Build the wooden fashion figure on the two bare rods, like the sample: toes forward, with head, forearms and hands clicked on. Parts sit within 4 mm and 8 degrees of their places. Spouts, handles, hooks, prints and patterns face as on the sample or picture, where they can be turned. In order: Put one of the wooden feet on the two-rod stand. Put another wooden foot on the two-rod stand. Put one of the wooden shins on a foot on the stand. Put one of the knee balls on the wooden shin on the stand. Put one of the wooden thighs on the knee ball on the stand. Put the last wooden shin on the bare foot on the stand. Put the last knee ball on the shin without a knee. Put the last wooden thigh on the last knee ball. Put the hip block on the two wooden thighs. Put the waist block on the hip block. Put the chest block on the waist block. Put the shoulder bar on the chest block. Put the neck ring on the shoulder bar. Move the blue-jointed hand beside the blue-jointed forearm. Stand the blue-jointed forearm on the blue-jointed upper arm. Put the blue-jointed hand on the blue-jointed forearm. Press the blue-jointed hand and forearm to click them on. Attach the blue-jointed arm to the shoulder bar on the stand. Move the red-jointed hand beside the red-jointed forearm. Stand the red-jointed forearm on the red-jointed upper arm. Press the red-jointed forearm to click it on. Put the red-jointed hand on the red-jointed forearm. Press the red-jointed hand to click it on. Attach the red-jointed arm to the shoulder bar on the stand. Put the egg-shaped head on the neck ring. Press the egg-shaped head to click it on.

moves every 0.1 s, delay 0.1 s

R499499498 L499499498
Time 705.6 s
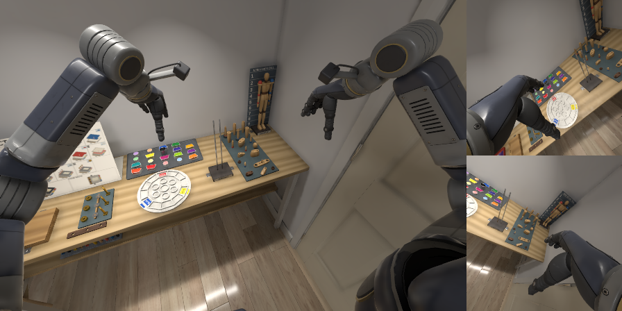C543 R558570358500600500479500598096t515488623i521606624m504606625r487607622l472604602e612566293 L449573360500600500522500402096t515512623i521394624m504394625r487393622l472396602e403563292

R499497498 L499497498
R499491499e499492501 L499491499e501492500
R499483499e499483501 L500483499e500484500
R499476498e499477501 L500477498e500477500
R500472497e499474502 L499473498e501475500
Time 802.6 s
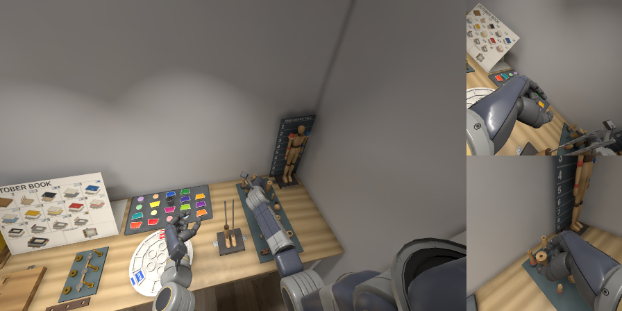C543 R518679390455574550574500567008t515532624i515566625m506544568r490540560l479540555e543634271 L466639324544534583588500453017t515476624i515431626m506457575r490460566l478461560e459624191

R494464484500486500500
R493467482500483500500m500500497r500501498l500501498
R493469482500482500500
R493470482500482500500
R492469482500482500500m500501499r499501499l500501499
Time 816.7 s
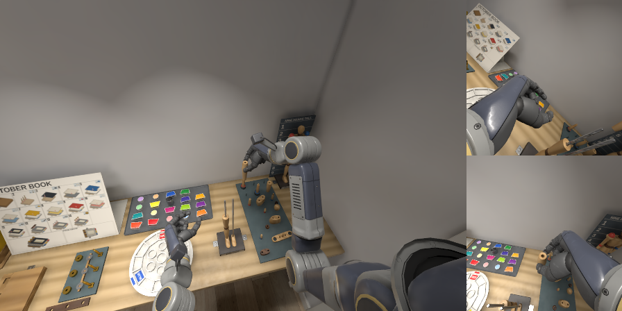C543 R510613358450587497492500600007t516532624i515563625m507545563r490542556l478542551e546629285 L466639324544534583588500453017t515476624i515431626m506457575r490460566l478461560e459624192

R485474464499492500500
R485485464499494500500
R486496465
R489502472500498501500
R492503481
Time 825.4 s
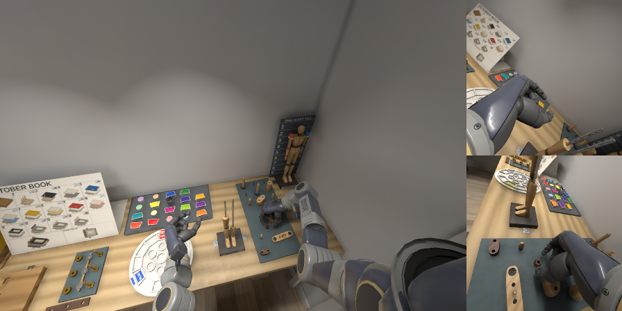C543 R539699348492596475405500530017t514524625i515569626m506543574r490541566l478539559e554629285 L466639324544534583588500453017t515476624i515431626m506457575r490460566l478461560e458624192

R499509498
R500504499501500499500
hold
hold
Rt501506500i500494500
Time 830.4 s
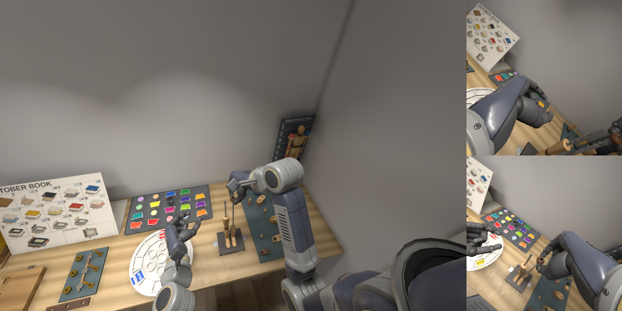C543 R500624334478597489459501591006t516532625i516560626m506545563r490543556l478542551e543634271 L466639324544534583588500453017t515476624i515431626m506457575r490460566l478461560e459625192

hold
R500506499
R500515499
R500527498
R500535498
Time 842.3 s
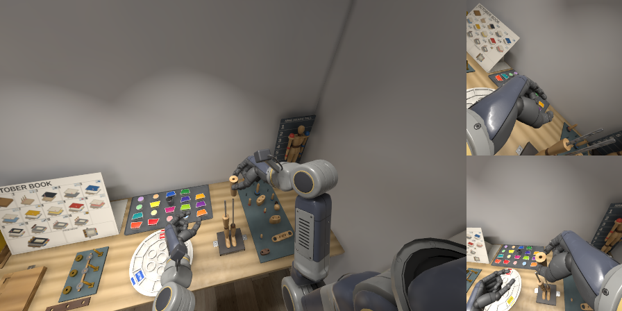C543 R501605334434575497496500600010t516529624i516563625m507545563r490543555l478542551e543634271 L466639324544534583588500453017t515476624i515431626m506457575r490460566l478461560e459625192

R500500499
hold
hold
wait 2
R500506498501500499500
R501512498
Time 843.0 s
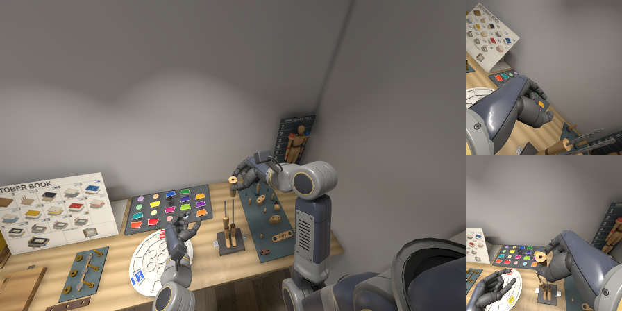C543 R501605334433574497496500600010t516529624i516563625m507545563r490543555l478542551e543634270 L466639324544534583588500453017t515476624i515431626m506457575r490460566l478461560e459625192

R501511498501500500500
R500507499
R500506499
R500506499
R500506499
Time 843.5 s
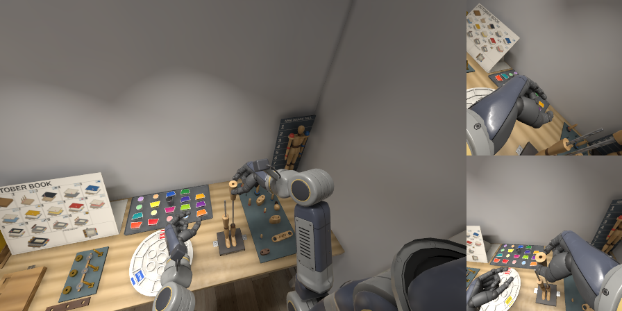C543 R501610334434575498496499600010t516529624i516563625m507545563r490543555l478542551e545636263 L466639324544534583588500453017t515476624i515431626m506457575r490460566l478461560e459625192

R500505499
hold
hold
hold
R500507499
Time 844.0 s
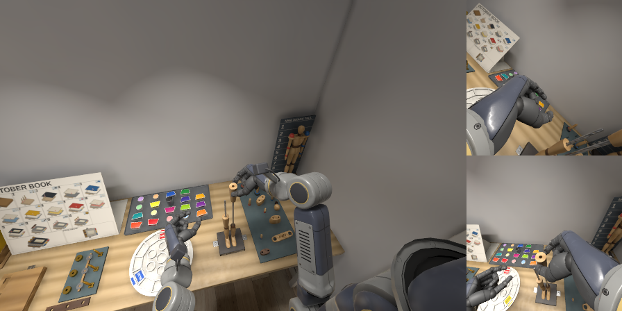C543 R501613334434575498496499600010t516529624i516563625m507545563r490543555l478542551e545636261 L466639324544534583588500453017t515476624i515431626m506457575r490460566l478461560e459625192

R500517499
R500530498
R500541498
R500548498
R500550499
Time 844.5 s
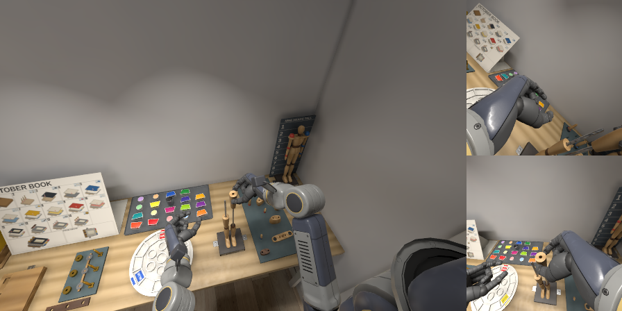C543 R501625334434575498496499600010t516529624i516563625m507545563r490543555l478542551e549636249 L466639324544534583588500453017t515476624i515431626m506457575r490460566l478461560e459625192

R500549499
R500546499
R500537499
R500526499
R501515499
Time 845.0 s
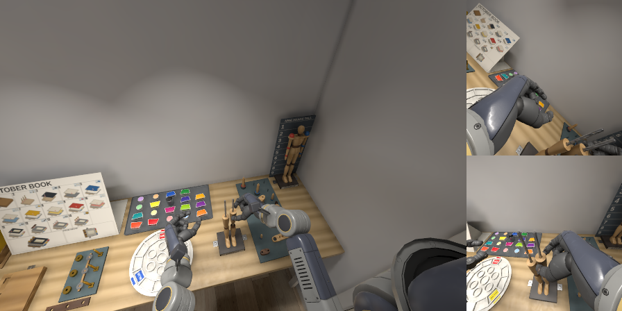C543 R501650334434575498496499600010t516529624i516563625m507545563r490543555l478542551e553634235 L466639324544534583588500453017t515476624i515431626m506457575r490460566l478461560e458625192

R500508499
R500503499
R500501499
hold
hold
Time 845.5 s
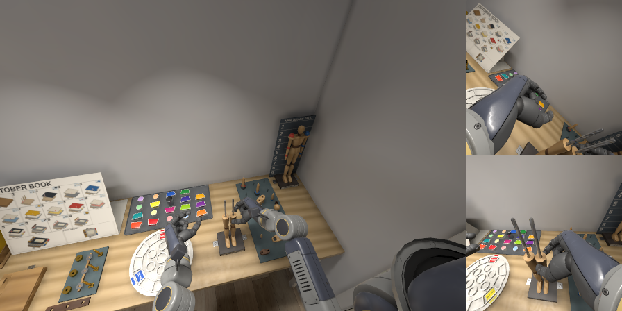C543 R501655334434575498496499600010t516529624i516563625m507545563r490543555l478542551e554634234 L466639324544534583588500453017t515476624i515431626m506457575r490460566l478461560e459625192

R500499499t501510497i501490497
Rt500503499i500496499
Rt500499500i500501500
Rt500498500i500502500
Rt500497500i500503500
Rt500496500i500504500
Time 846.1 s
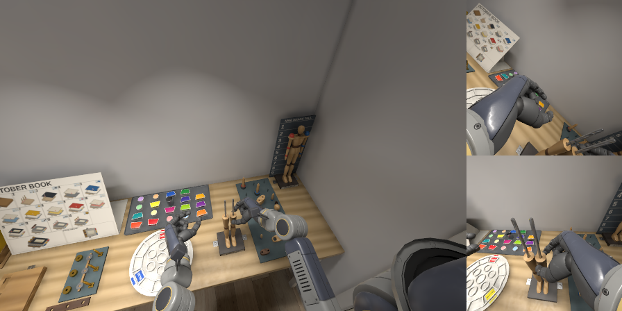C543 R501655334434575498496499600013t516527624i515565625m507545563r490543555l478542551e554634234 L466639324544534583588500453017t515476624i515431626m506457575r490460566l478461560e459625192

Rt500492500i500509500m500499505r500498504l500499504
Ri500508500m500498507l500499503
Ri500506500m500498507r500498507l501498506
Rm499500506l500500503
R501499499m499500505r500500503l500500503
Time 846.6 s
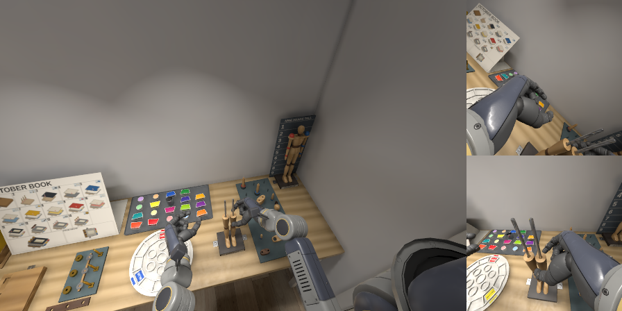C543 R501655334434575498496499600025t515519624i515575625m507543570r490541561l478540555e554634234 L466639324544534583588500453017t515476624i515431626m506457575r490460566l478461560e459625192

R506496499r500500502l500500502
R514492500m500500502r500500502
R524489501r500500502
R532489503500499498500r500500502l501500501
R536501508500499495500
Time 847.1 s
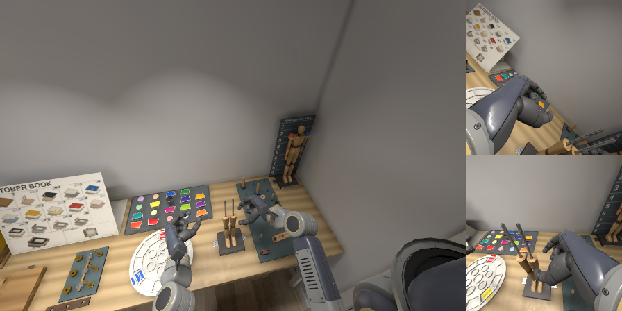C543 R509652334434575498496499600026t516519624i515575625m506543574r490541565l478540558e553634234 L466639324544534583588500453017t515476624i515431626m506457575r490460566l478461560e459625192

R537516513501498493500r500499501
R536524516501498492500l500499501
R535527517500498491500
R535527517500498491500
R535527517501498491500
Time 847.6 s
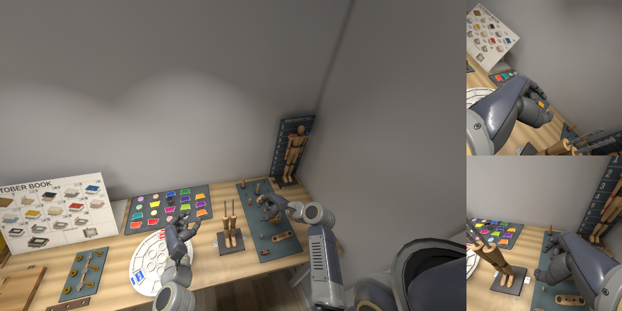C543 R529662342445584496492499600026t516519624i515575625m506543574r490540566l478539560e548636242 L466639324544534583588500453017t515476624i515431626m506457575r490460566l478461560e458625192

R535527517501498491500
R535527517501498490500
R535527516501498490500
R532528515501498491500
R523530512501499493500
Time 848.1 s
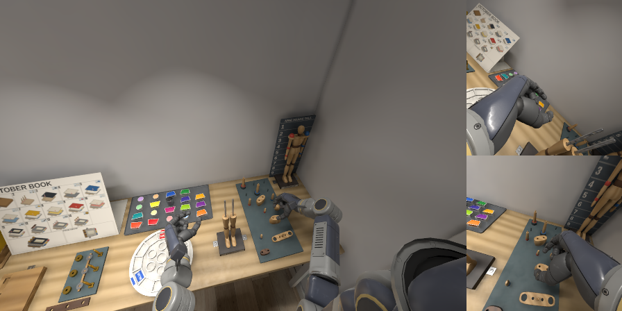C543 R549678352460592495488500599026t516519624i515575625m506543574r490540566l478539560e546636256 L466639324544534583588500453017t515476624i515431626m506457575r490460566l478461560e458625192

R512531508501499495500
R503526503501500497500
R498517500
R497508498500500499500
hold
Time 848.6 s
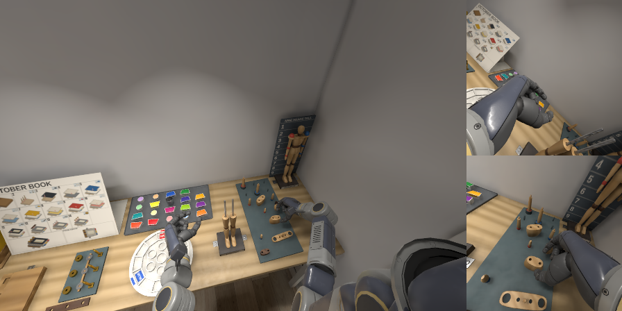C543 R553692355466594496487500599026t516519624i515575625m506543574r490540566l478539560e546636262 L466639324544534583588500453017t515476624i515431626m506457575r490460566l478461560e458625192

hold
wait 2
R498503499
R496509500
R494514499
R493516499
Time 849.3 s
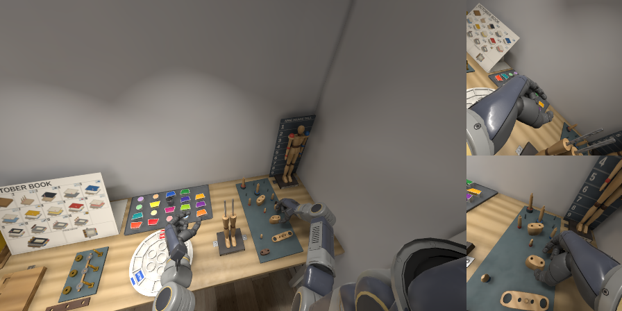C543 R552694355466594495487500599026t516519624i515575625m506543574r490540566l478539560e546636262 L466639324544534583588500453017t515476624i515431626m506457575r490460566l478461560e458625192

R494514498
R496509499
R498504499
hold
hold
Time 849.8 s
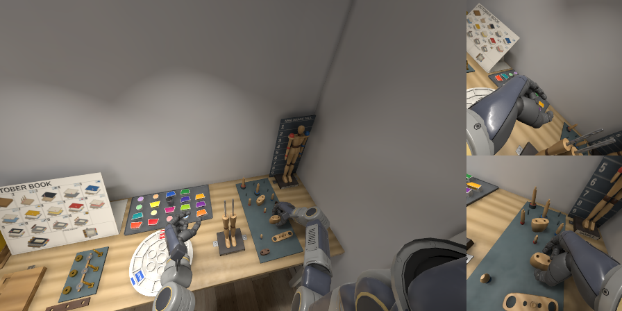C543 R550700355466594495487500599026t516519624i515575625m506543574r490540566l478539560e546636262 L466639324544534583588500453017t515476624i515431626m506457575r490460566l478461560e458625192

Rt500504500i500496500
Ri500495500
Rt500504500
Rt500503500i500495500
Rt499503500i499495500
Rt499503500
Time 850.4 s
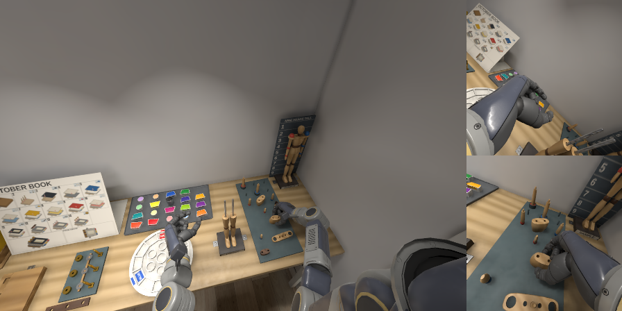C543 R550700355466594496487500599019t516523624i515570625m506543574r490540566l478539560e546636262 L466639324544534583588500453017t515476624i515431626m506457575r490460566l478461560e458625192

Rt500503500i500495500
Rt500501500i500498500
Rt500506499i501492498m500500499r500500499l501500499
Rt501513497i502486496m500500497r500500497l501500497
R500498499t502517496i503483495
R500491499t501517496m500500497r500500497
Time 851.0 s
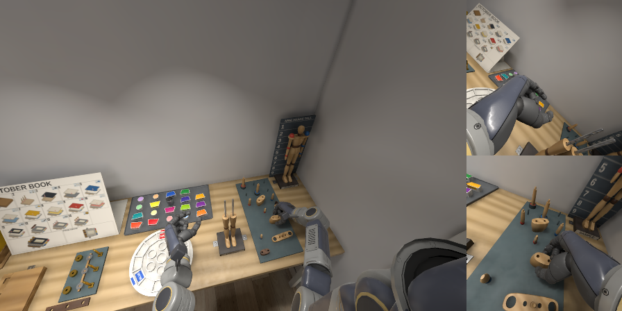C543 R550700355466594496487500599015t515525624i515566625m506543573r490540565l479539559e546636262 L466639324544534583588500453017t515476624i515431626m506457575r490460566l478461560e458625192

R499481498t501518495i502483495m500500497r500500497l501501497
R493468496m500500497
R487458494m500500497r500500497
R481453491500499500500t502517496m500500497r500500497l500500498
R477452490500498500500
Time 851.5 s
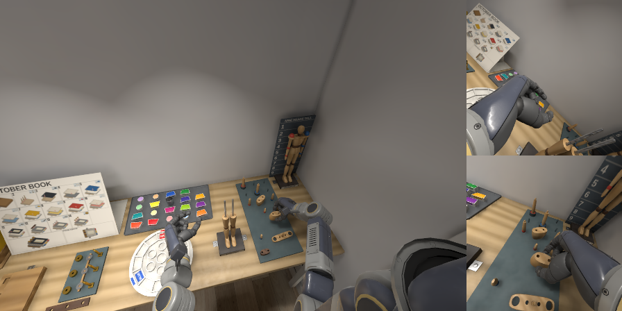C543 R547687354466594496487500599014t515526624i515566625m506544568r490540561l479540554e546636257 L466639324544534583588500453017t515476624i515431626m506457575r490460566l478461560e458625192

R475452490m500500497r500501497l500500498
R475452490500498500500
R476452490
R476452489499498501500m500501498r500501499l500501499
R476452489
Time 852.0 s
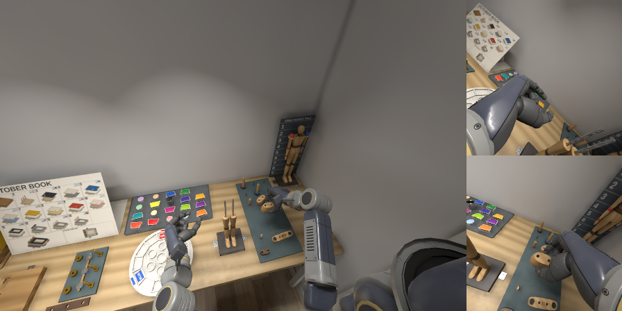C543 R534661349467594495484499599014t515526624i515565625m506544565r490540557l479540552e547636253 L466639324544534583588500453017t515476624i515431626m506457575r490460566l478461560e458625192

R476452489500498500500
R476452489500498500500r499501499l500501499
R476451489
R476452489500498501500
R475453489
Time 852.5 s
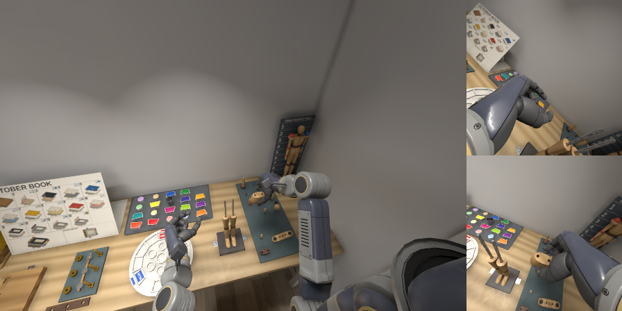C543 R521635343467594494482500598014t515526624i515565625m506545563r490542556l478541551e545636261 L466639324544534583588500453017t515476624i515431626m506457575r490460566l478461560e458625192

R473457489500498500500e483491533
R470463487
R467477485
R466490485
R472499487
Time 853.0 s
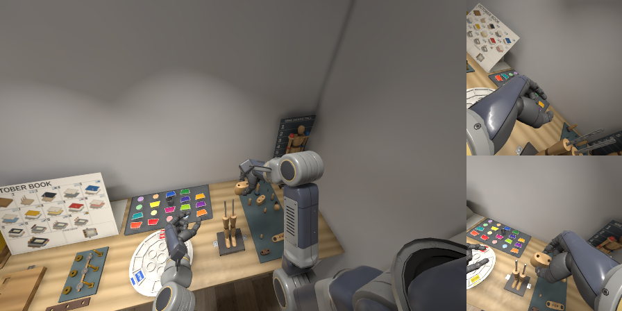C543 R506615337467594493479499598014t515526624i515565625m506545563r490542556l478542551e537632275 L466639324544534583588500453017t515476624i515431626m506457575r490460566l478461560e459625192

R481502491
R491502495
hold
hold
hold
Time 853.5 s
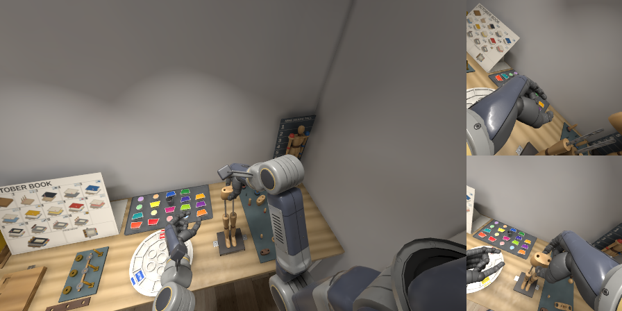C543 R497615333467594493479500598014t515526624i515565625m506545563r490542556l478542551e536632273 L466639324544534583588500453017t515476624i515431626m506457575r490460566l478461560e459625192

hold
R500506499499500500500
R500512499
R500511499499501500500
R500507498
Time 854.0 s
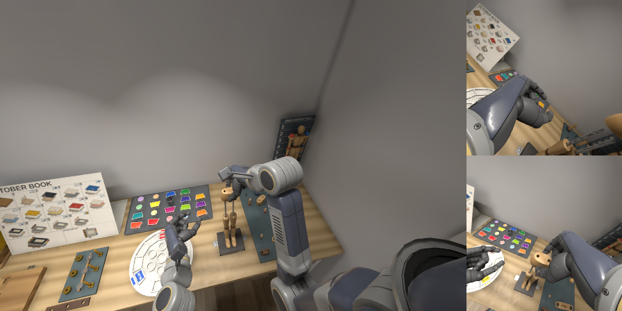C543 R497618333467594492479501598014t515526624i515565625m506545563r490542556l478542551e537633271 L466639324544534583588500453017t515476624i515431626m506457575r490460566l478461560e459625192

R500506499
R500506499
R500505499
R500505498
hold
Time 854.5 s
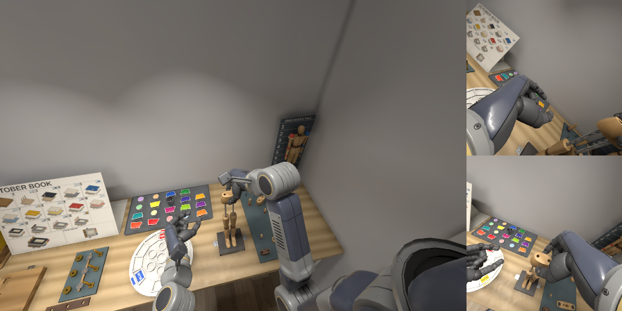C543 R497621333467594492480501598014t515526624i515565625m506545563r490542556l478542551e539634268 L466639324544534583588500453017t515476624i515431626m506457575r490460566l478461560e459625192

R500501499
hold
hold
R500506499
R501512499500500501500
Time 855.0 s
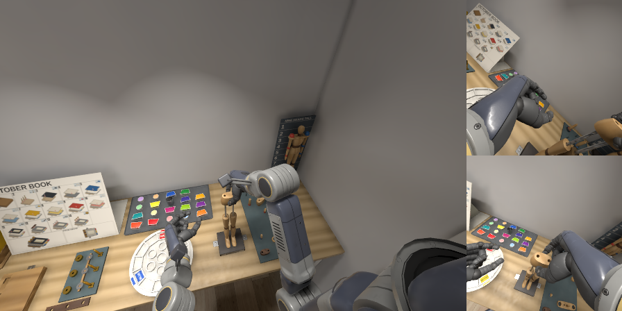C543 R497623333467594492480501598014t515526624i515565625m506545563r490542556l478542551e540635267 L466639324544534583588500453017t515476624i515431626m506457575r490460566l478461560e459625192

R502511499499500507500
R502508499498500512500
R503513499497500513500
R502520499497500511500
R501529499499500507500
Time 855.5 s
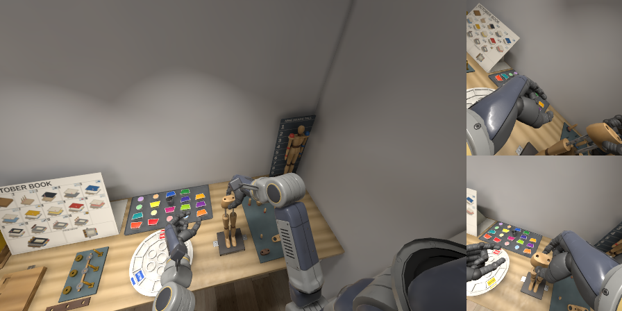C543 R497629333454588489480501598014t515526624i515565625m506545563r490542556l478542551e544636259 L466639324544534583588500453017t515476624i515431626m506457575r490460566l478461560e459625192

R501536499
R501531499
R500522499
R500513499
R501508499
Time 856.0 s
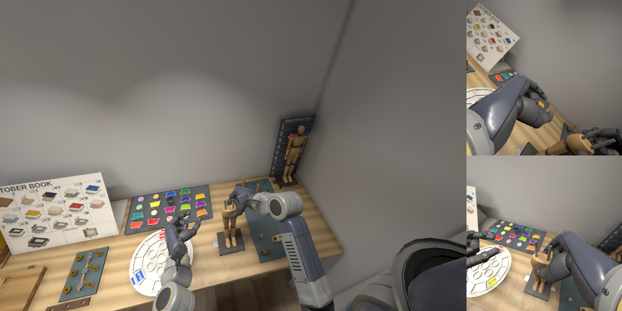C543 R497644333448585488480501598014t516526624i515565625m506545563r490542556l478542551e550636248 L466639324544534583588500453017t515476624i515431626m506457575r490460566l478461560e459625192

hold
hold
R500500499
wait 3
Rt500509498i501491498r500501500
Rt499500500i500499500r500500499
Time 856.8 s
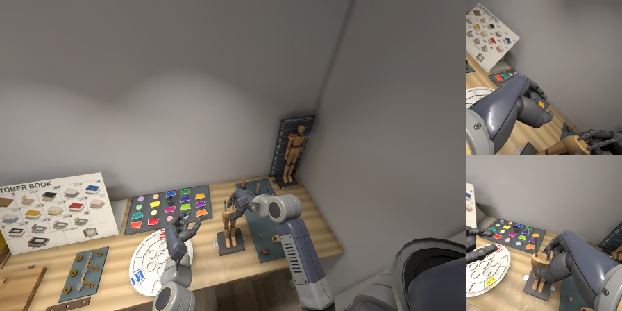C543 R497646333449585488480501598014t516526624i515565625m506545563r490542556l478542551e551636246 L466639324544534583588500453017t515476624i515431626m506457575r490460566l478461560e459625192

Rt500498500i500501500r500499500
Rt500497500i500503500r500499500
Rt500497500i500504500
Rt500496500i500506500m500499503r500500502l500499501
Rt500498500m500500506r500501504l500499503
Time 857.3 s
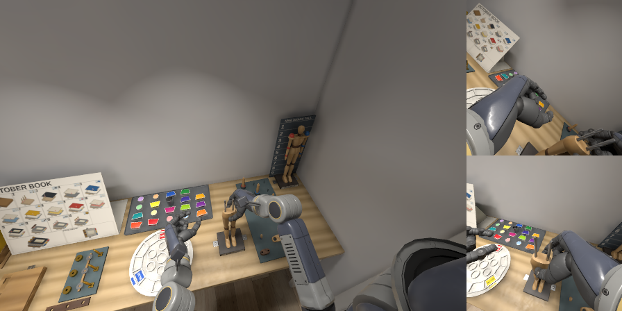C543 R497646333449585488480501598020t515522625i515569626m506545563r490541556l478542551e551636246 L466639324544534583588500453017t515476624i515431626m506457575r490460566l478461560e459625192

Rm500500506r500499505l501498506
Rm500500506l500500504
Rm500500505r500499506l500500502
R503498499m500499504l500500502
R509494501m500500502
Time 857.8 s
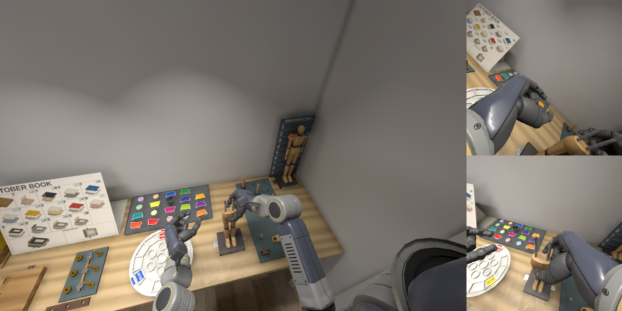C543 R497646333449585488480501598024t515520624i515574626m506544572r490540563l478540556e551636246 L466639324544534583588500453017t515476624i515431626m506457575r490460566l478461560e459625192

R518491502m500500502r500500502
R528488503l500500502
R534498501
R533517495500499499500l501500501
R531531490500498499500l501500501
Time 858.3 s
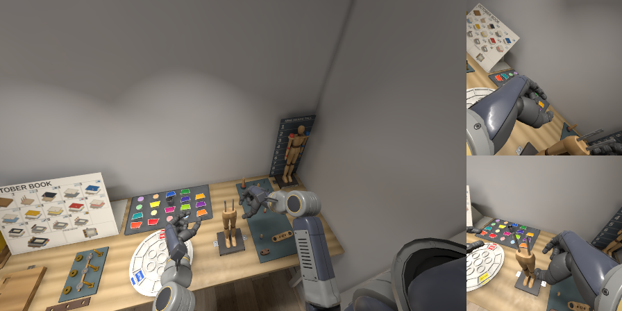C543 R510645334449585488479501598024t515520625i515574626m506544574r490540566l478540559e549636247 L466639324544534583588500453017t515476624i515431626m506457575r490460566l478461560e459625192

R530536488
R529537488501499499500l500499501
R528538488501498499500
R528538488
R528537488500498499500
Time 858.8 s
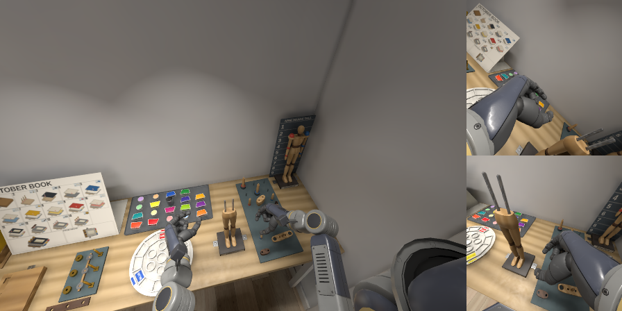C543 R526665329450586487476501597024t515520625i515574626m506544574r490540566l478539560e551634236 L466639324544534583588500453017t515476624i515431626m506457575r490460566l478461560e458625192

R528537488
R527538489501499499500
R521538489501499499500
R510536490501499499500
R501530493500499499500
